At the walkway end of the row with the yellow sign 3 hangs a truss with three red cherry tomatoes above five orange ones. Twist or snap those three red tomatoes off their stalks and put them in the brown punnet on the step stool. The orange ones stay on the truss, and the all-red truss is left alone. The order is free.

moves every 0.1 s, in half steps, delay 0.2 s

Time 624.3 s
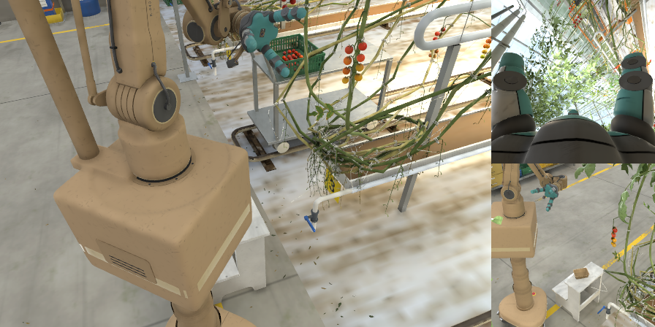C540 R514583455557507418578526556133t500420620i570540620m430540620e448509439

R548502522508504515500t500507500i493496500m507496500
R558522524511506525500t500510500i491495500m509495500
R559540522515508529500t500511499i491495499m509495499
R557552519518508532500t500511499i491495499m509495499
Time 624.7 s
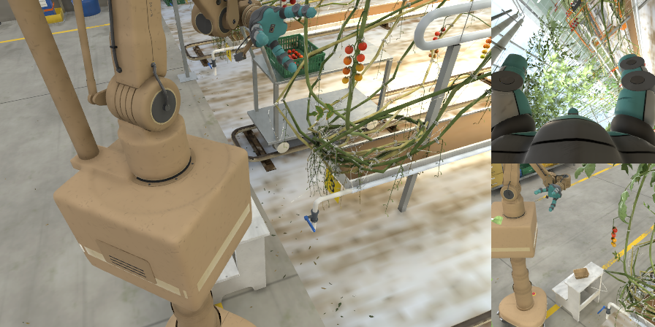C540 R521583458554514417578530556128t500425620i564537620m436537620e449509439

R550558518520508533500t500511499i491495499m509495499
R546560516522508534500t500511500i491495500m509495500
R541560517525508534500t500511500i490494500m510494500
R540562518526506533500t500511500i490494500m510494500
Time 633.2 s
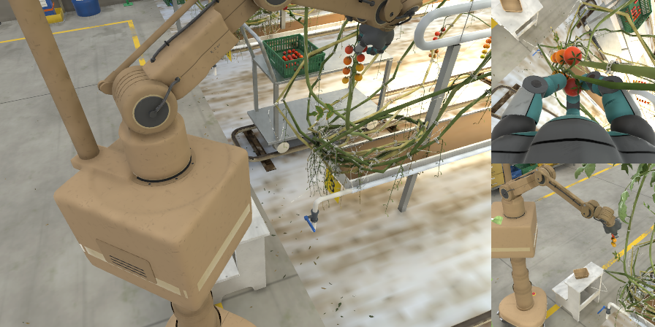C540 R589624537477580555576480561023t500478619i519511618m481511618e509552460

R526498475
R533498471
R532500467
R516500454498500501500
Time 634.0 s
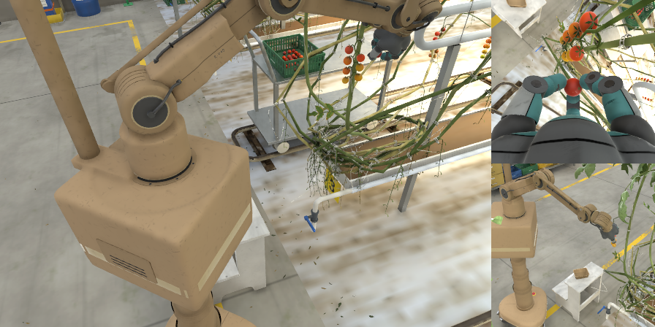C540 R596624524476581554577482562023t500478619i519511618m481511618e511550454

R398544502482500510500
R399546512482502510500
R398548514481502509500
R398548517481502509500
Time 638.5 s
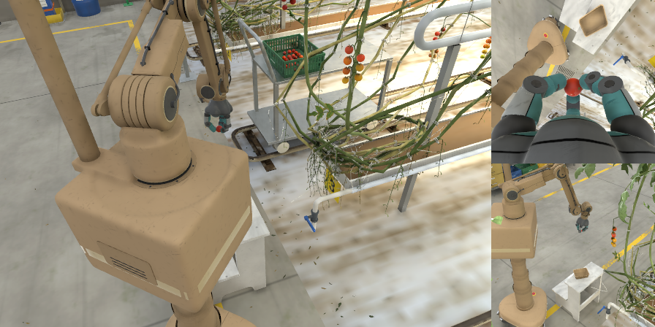C540 R461707552493598482595512528023t500478619i519511618m481511618e456574510

R499550498e500550500
R500548500e500548500
R500540500e502542499
R500542500e500542500
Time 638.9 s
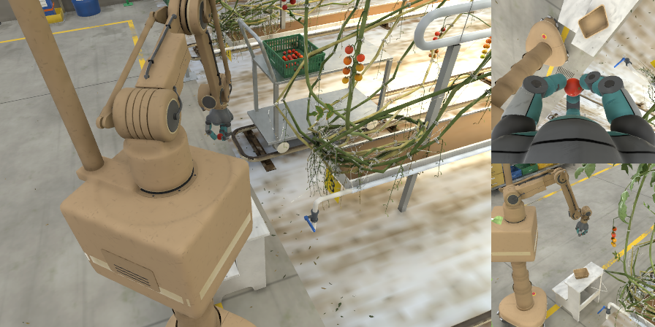C540 R461718552493598482595512528023t500478619i519511618m481511618e455585510

R500538500e499538498
R500526500e499528498
R502530499e500532497
R500540497e500540497
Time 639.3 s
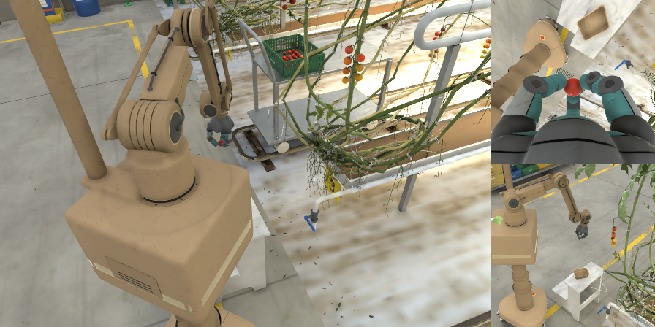C540 R461725552493598482595512528023t500478619i519511618m481511618e455592510

R499540498e500540500
R500532500e500534497
R500536500i495496497m505496497e500538497
R500542500i495496497m505496497e500544500
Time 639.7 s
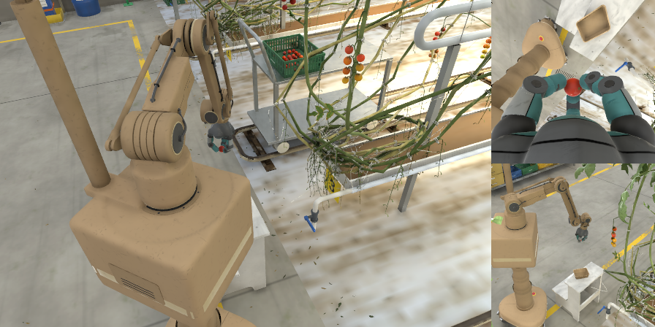C540 R461733552493598482595512528023t500478619i519511618m481511618e456600510

R500544500i495496497m505495497e500546500
R500548500i495496496m505495496e500548500
R502544499i494496496m505495496e500544500
R499538498i495496496m505495496e500538500
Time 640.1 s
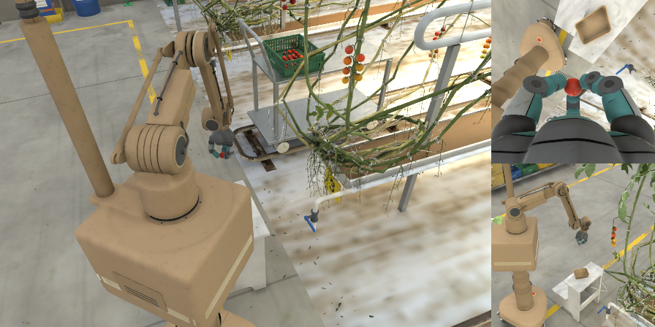C540 R461742552493598482595512528023t500478619i519511618m481511618e456609510

R499532498m505496496e500534500
R500538500i495496497m505496497e500540497
R500544500i495496497m505496497e502546499
R500548500i495496497m505496497e500548500
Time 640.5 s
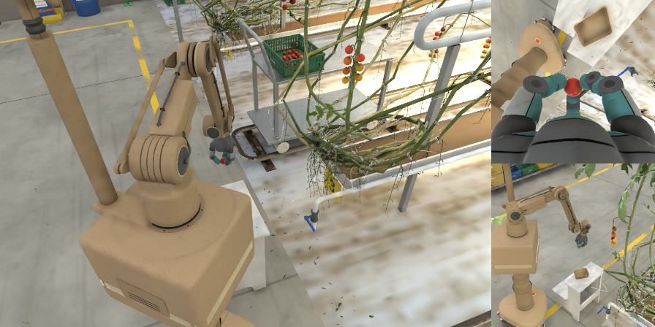C540 R461750552493598482595512528023t500478619i519511618m481511618e455617510

R500542500i495496496m505495496e502544499
R502534499i495496496m505495496e500536497
R502526499i495496496m505495496e499528496
R499516498i495496497m505495496e500518497
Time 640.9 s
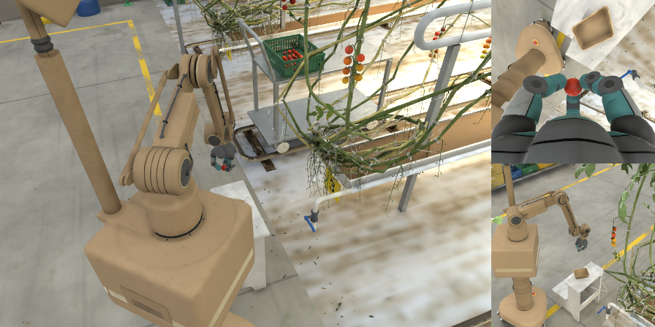C540 R461758552493598482595512528023t500478619i519511618m481511618e455624510

Ri495496497m505495496
Ri495496497m505495496
Ri495496496m505495496
Ri495496496m505495496
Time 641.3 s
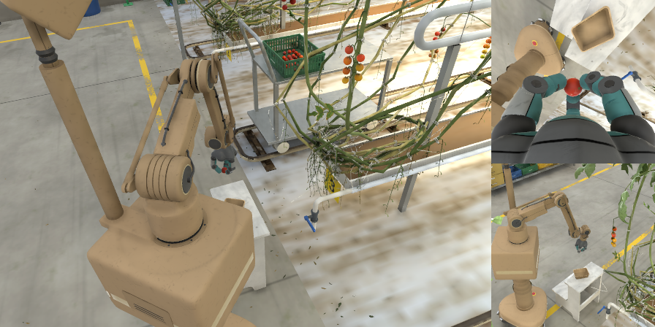C540 R461761552493598482595512528023t500478619i519511618m481511618e455628510

Ri495496496m505495496
R500502500i495496497m505495497
R500508500i495496497m505495497
R500516500i495496497m505495496e503518500
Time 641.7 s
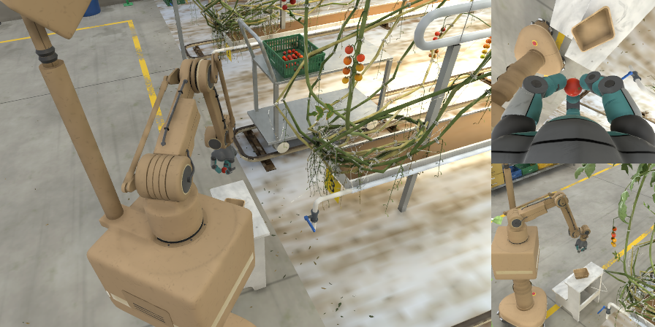C540 R461761552493598482595512528023t500478619i519511618m481511618e455628510

R502526499i495496497m505495496e499526498
R502536499i495496497m505495496e500536500
R500544500i495496496m505495496e501544502
R500552500i495496496m505495496e500552503
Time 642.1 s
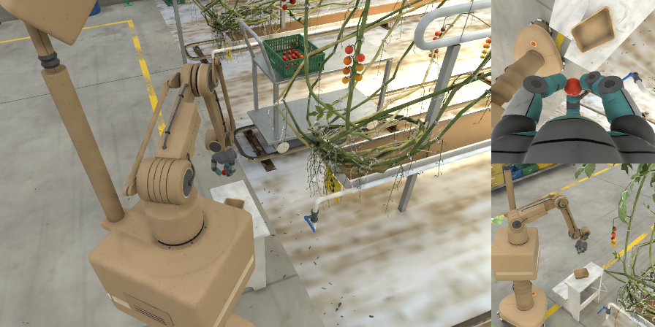C540 R461766552493598482595512528023t500478619i519511618m481511618e455633510

R500550500i495496496m505495496e500550500
R500544500i495496497m505495496e502546499
R500542500i495496497m505495496e500544497
R500546500i495496497m505495496e500546500
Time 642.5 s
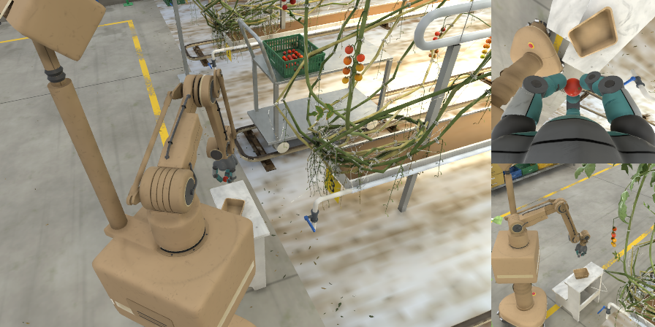C540 R461776552493598482595512528023t500478619i519511618m481511618e456644510

R499540498i495496496m505495496e500540500
R499534498i495496496m505495496e500534500
R500530500i495496496m505495496e499532498
R500536500i495496497m505495496e502538499
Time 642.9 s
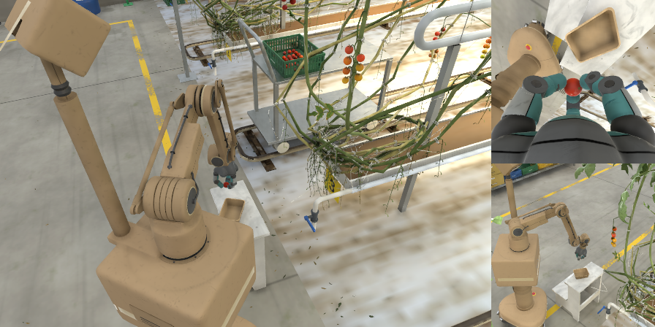C540 R461785552493598482595512528023t500478619i519511618m481511618e455652510

R502544499i495496497m505495496e502544499
R502544499i495496497m505495496e500544500
R500536500i495496497m505495496e500538497
R500536500i495496497m505495497e499538498
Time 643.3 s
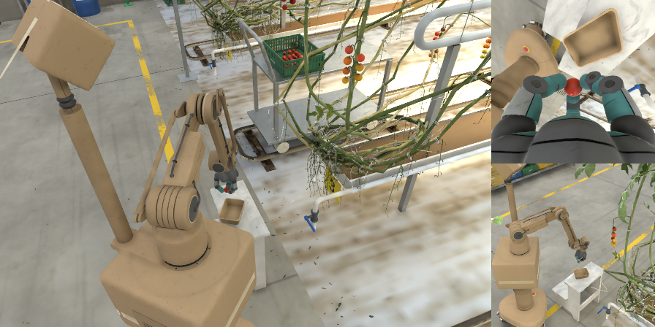C540 R461793552493598482595512528023t500478619i519511618m481511618e456660510

R500544500i495496496m505495496e500546500
R500546500i495496496m505495496e500548500
R500546500i495496497m505495496e500546500
R499542498i495496497m505495496e500542500
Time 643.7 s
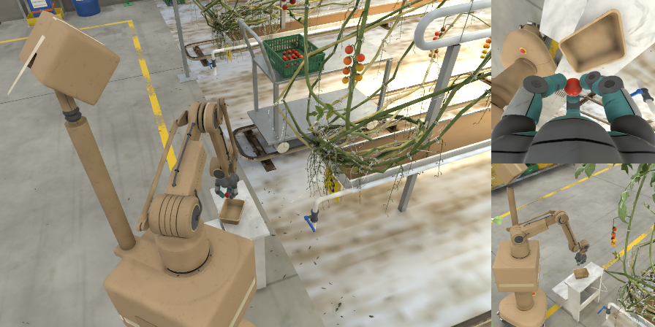C540 R461802552493598482595512528023t500478619i519511618m481511618e456669510

R499536498i495496497m505495496e500538500
R500540500i495495496m505495496e500540500
R500538500i495495496m505495496e502540499
R500538500i495495496m505495496e500540497
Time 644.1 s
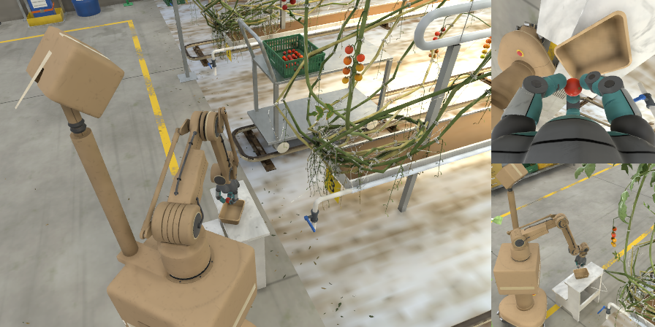C540 R461810552493598482595512528023t500478619i519511618m481511618e455678510

R500534500i495496497m505495496e500536497
R500528500i495496497m505495496e500530497
R502516499i495496497m505495496e500518497
Ri495495496m505495496
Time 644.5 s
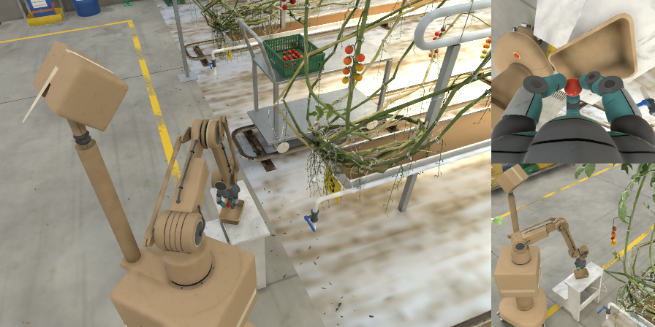C540 R461817552493598482595512528023t500478619i519511618m481511618e455684510

R500502500i495495496m505495496
Ri495495496m505495496
Ri495495497m505495496
Ri495496497m505495496
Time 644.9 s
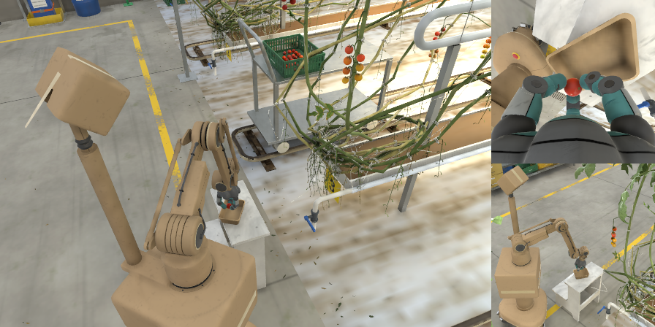C540 R461818552493598482595512528023t500478619i519511618m481511618e455686510

R500502497i495495497m505495496
R500508494496500501500i495495496m505495496
R501516492494498502500i495495496m505495496
R501526489490498504500i495495496m505495496
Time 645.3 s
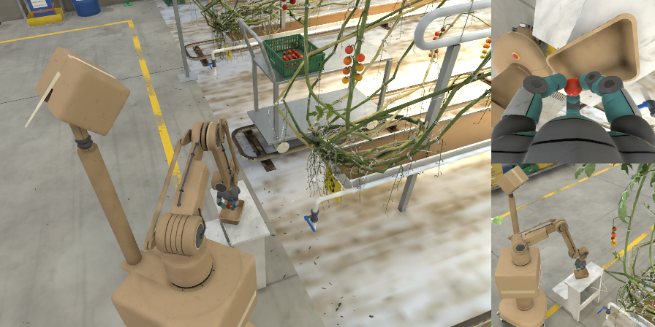C540 R461819551493598481595513528023t500478619i519511618m481511618e456686510

R502534487490498504500i495495496m505495496
R503540492493498501500i495495496m505495496
R502540496i495495496m505495496
R499536498i495495497m505495497
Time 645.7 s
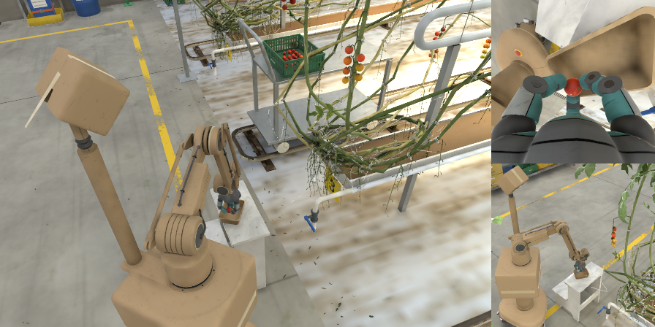C540 R462826549491596475594516529023t500478619i519511618m481511618e457694512

R500530500i495495497m505495497
R500524500i495495496m505495496
R500518500i495495496m505495496
R500512500i495495496m505495496
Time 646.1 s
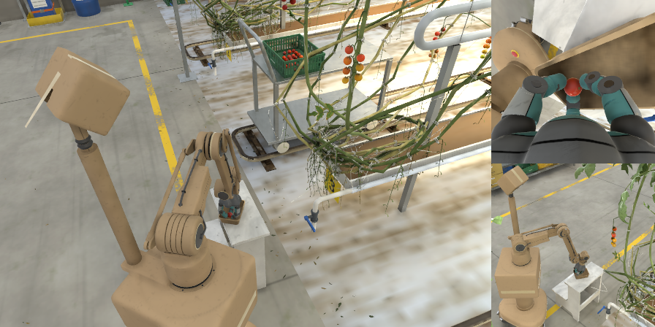C540 R462832549492596474594516529023t500478619i519511619m481511618e457700513

R500506500i495495496m505495496
R500502500i495495496m505495496
Ri495495496m505495496
Ri495495496m505495496
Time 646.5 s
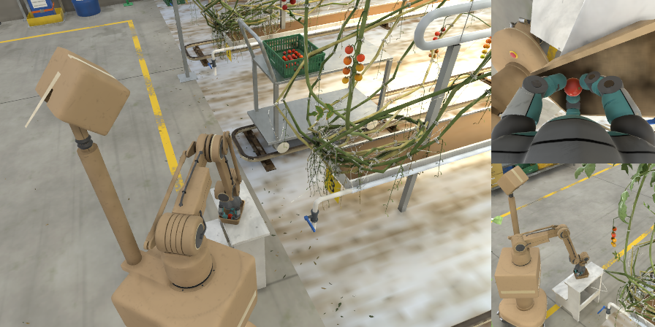C540 R462834549492596474594516529023t500478619i519511618m481511618e457702513

Ri495495496m505495496
Rt500504498i497497498m503496498
Rt500501499i499499499m501499499
Rt500499500i501500500m499500500
hold
Rt500499500i501500500m499500500
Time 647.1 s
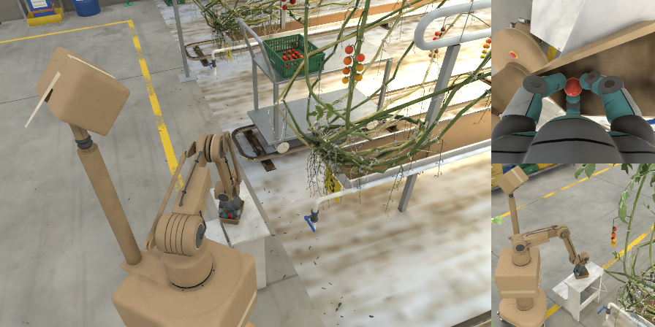C540 R462834549492596475594516529026t500477619i520512619m480512619e457702513

Rt500499500
R500498500m499500500
R500492500
R499482498
R499468498
R500460500t500499500i501501500
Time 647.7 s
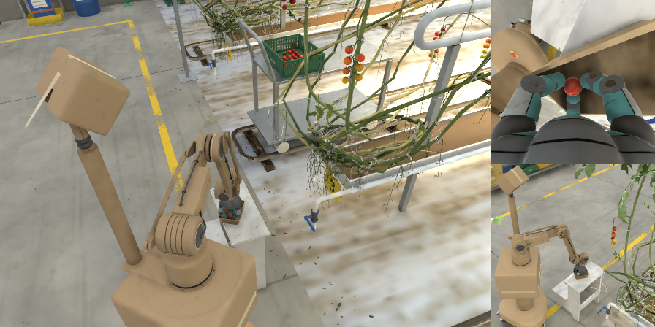C540 R462832549492596475594516529027t500476619i521512619m479512619e457700513

R500454500t500498500m499501500
R500454500i502501501m498501501
R500462500
R502472499
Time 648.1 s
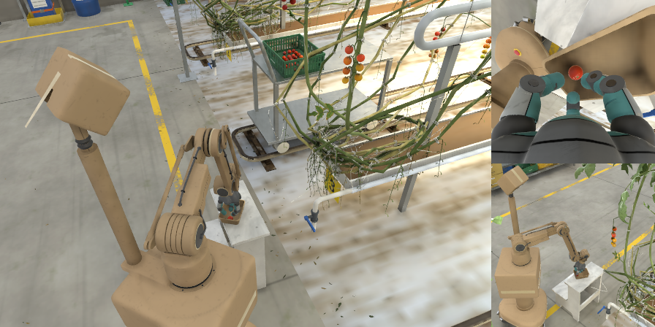C540 R462824549492596475594516529029t500474619i521512619m478513619e456692511

hold
R500494500
hold
hold
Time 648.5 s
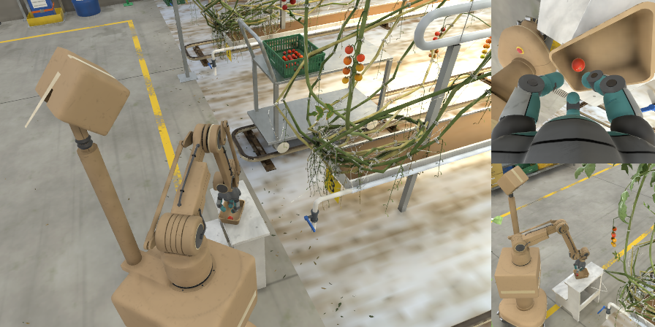C540 R462820549492596475594516529031t500474619i522513619m477513619e456689510

hold
R499494498e500494500
R499484498e500484500
R500474500e503476500
R502464499e502466499
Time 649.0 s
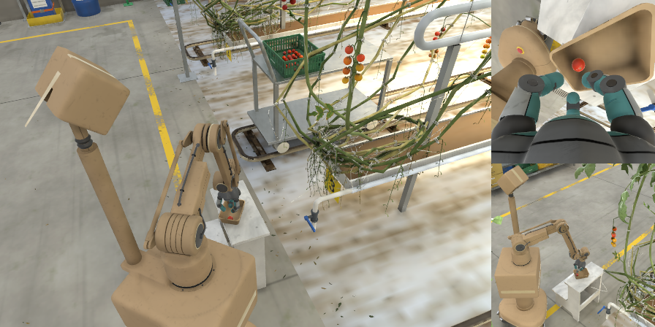C540 R462819549492596475594516529031t500474619i522513619m477513619e456687510

R502454499e500456497
R500452500e500454500
R500456500e500458500
R500462500e498462501
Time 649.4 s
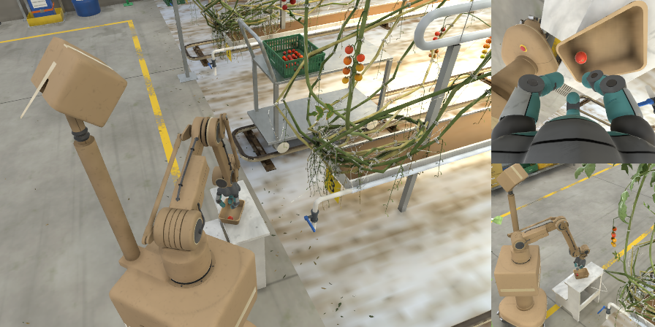C540 R462810549492596475594516529031t500474619i522513619m477513619e456679510

R500460500e500460500
R500456500e500456500
R500454500e500454500
R499454498e500454500
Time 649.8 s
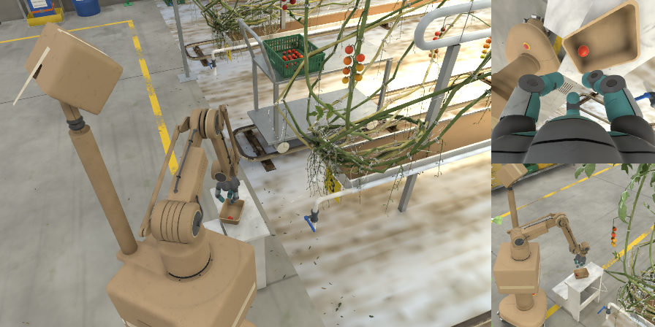C540 R462802549492596474594516529031t500474619i522513619m477513619e456670510

R499452498e503454500
R500458500e502460499
R500468500e503470500
R500474500e503474503
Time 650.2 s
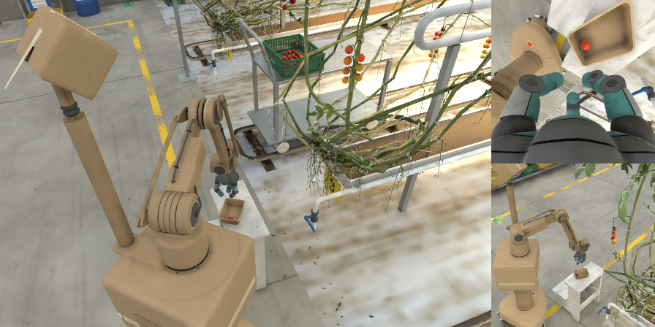C540 R462792549491596475594516529031t500474619i522513619m477513619e456661510

R500470500e501470502
R500464500e501464502
R502458499e500458500
R500452500e500454500
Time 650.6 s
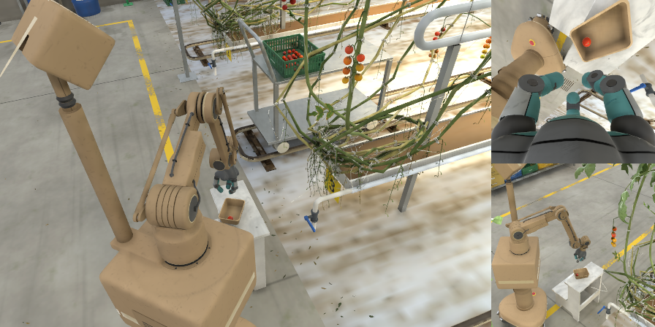C540 R462786549491596475594516529031t500474619i522513619m477513619e456655510

R500458500e502458499
R499458498e500458500
R500454500e500454500
R500450500e500452500
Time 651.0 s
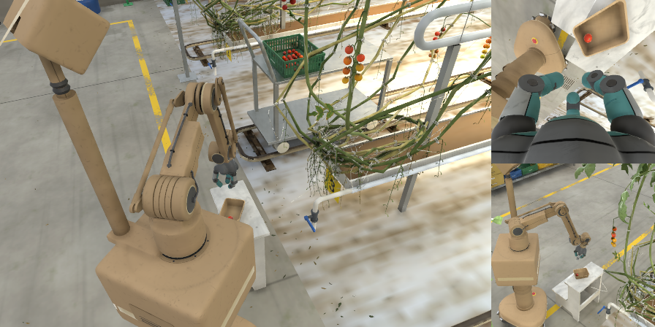C540 R462777549491596475594516529031t500474619i522513619m477513619e456646510

R500456500e500456500
R500456497e500456500
R502458499e501458502
R500464500e503464503
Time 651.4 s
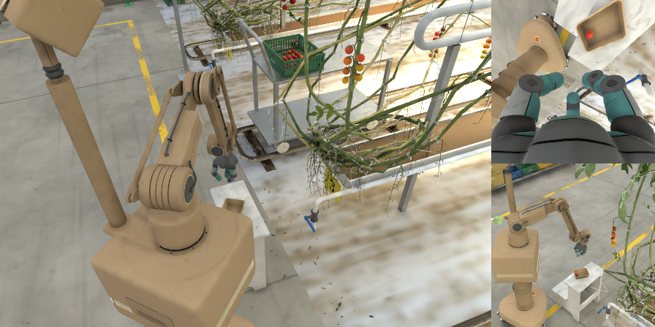C540 R462768549492596475594516529031t500474619i522513619m477513619e456637510

R500476500e503476503
hold
hold
R500498500
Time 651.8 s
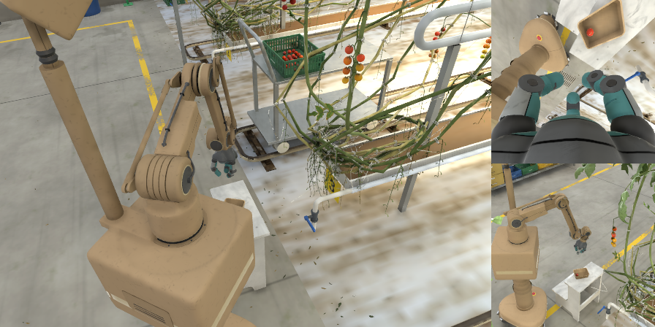C540 R462763549491596475594516529031t500474619i522513619m477513619e456631510

hold
hold
R502496499t500499500i501501500
R513486499500506503500t500498500i502501500m498501500
R527472500501512504500
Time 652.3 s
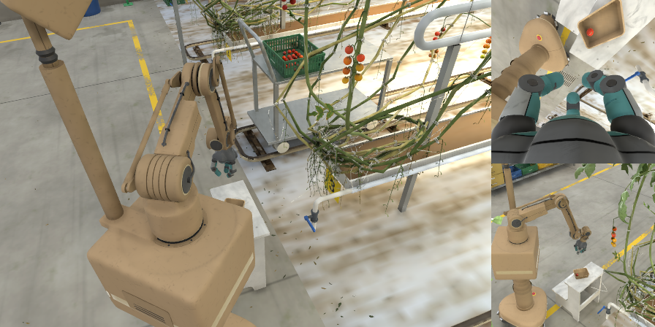C540 R462763549492596475594516529031t500474619i522513619m477513619e456631510

R544454499502518506500
R557440492501524507500
R566428482502530509500
R571422475502532509500
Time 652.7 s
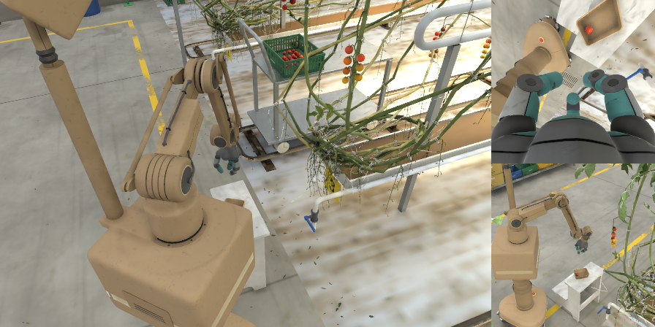C540 R468756549486596476596519520035t500472619i524514619m476514619e463624507

R572418467504532510500
R568418462504534510500
R564418455504534510500
R560416453504534510500
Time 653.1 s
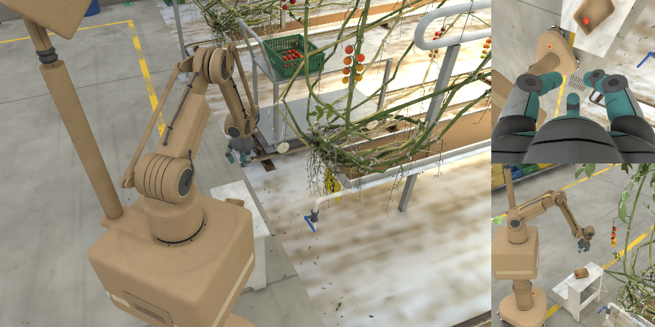C540 R483740544475595483597526498035t500472619i524514619m475514619e473611496

R557414450504534510500
R554414450504534510500
R554414450504534510500
R553412451504534510500
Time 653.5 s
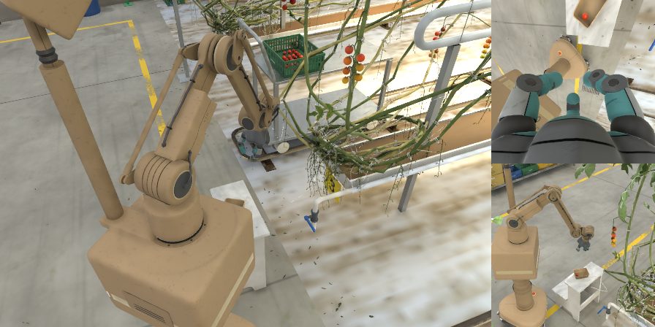C540 R495723534464593493591533476035t500472619i524514619m475514619e479597482

R553412454505534509500
R553410457505534509500
R555410460505534509500
R558410463506534510500
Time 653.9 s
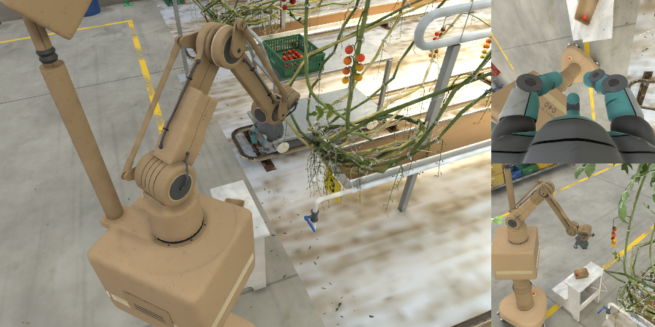C540 R506705525458591505580540456035t500472619i524514619m475514619e479585466

R562412467506532510500
R566412472506532510500
R570414476505532509500
R572416479505530509500
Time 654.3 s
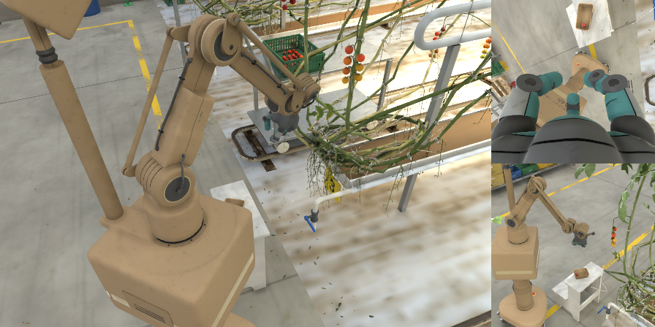C540 R518686518454587519565547441035t500472619i524514619m475514619e477578454

R578420483507528508500
R582422487507528508500
R584424490507528508500
R586426492507526508500
